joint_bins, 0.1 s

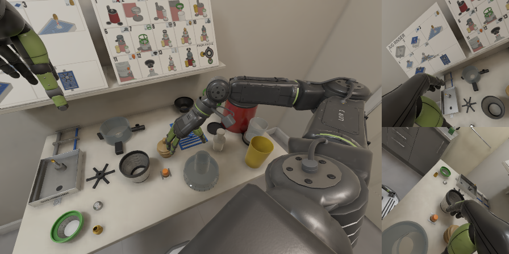R joints 64 84 -68 126 104 -58 -34, 345 -260 168, -1 -3 -100, 34 94 -3, 96, tips 15 -14 122, 21 107 124, 4 107 125, -13 108 121, -28 105 102. L joints 128 14 -84 95 91 -96 81, 426 -24 455, 0 0 -100, -100 0 0, 96, tips 15 12 123, 21 -106 124, 4 -106 125, -13 -107 122, -28 -104 102. Torso joints 414. Base. Head -40 46. Camera 83 -54 605, 53 -45 -72, -64 -77 0

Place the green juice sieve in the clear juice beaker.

130 113 126 129 115 127 145 255 128 128 128 128 128 128 128 128 128 128 128 128 128 128 128 128 128 128 128 128 128 128 255 128 128 128 128 128 128 128 128 128 128 128 128 128 128 128 128 128 128 128 128 128
